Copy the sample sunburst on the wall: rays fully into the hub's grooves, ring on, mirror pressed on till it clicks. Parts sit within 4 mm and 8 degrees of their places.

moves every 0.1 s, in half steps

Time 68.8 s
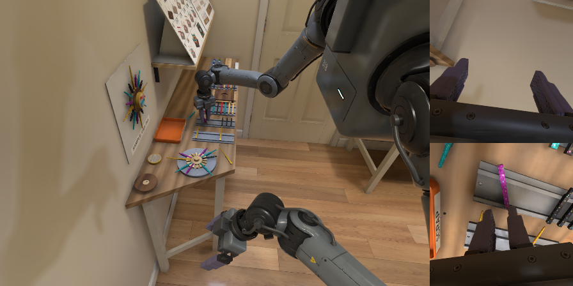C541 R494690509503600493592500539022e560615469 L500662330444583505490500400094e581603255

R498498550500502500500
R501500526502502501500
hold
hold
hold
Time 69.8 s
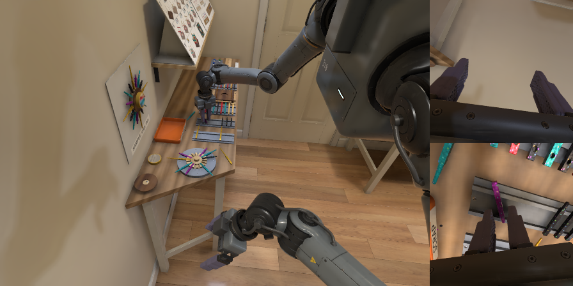C541 R495694511503600493593500538022e560613474 L500662330444583505490500400094e581603255

R500514500
R500508500
hold
hold
R500500500500500500478
hold
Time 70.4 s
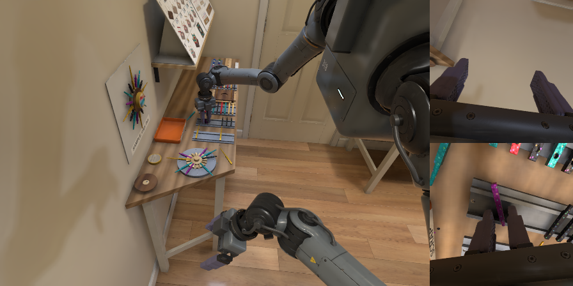C541 R495695511503600493593500538022e560613474 L500662330444583505490500400094e581603255

hold
hold
hold
hold
R499496497e500504493
R500482488499498502500e501510482
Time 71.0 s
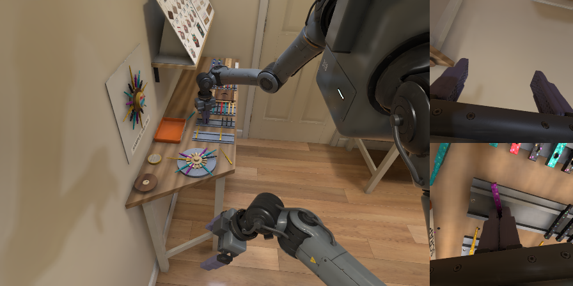C541 R495695511503600493593500538006e560613474 L500662330444583505490500400094e581603255

R504472474500494500500e504516470
R509480445498490499500
R512494417498484499500
R515502400498478499500e518534420
R515500397498476499500e518530411
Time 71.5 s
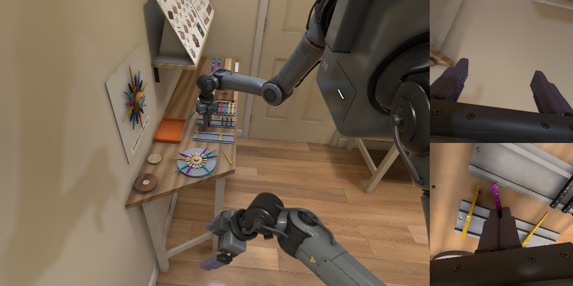C541 R497691494504600493587500549006e564620459 L500662330444583505490500400094e581603255

R516500398499474497500e521524410
R514500402499472497500e525518419
R514500402498470499500e530514427
R515500400500470500500e531510437
R515500400500470500500e533508445
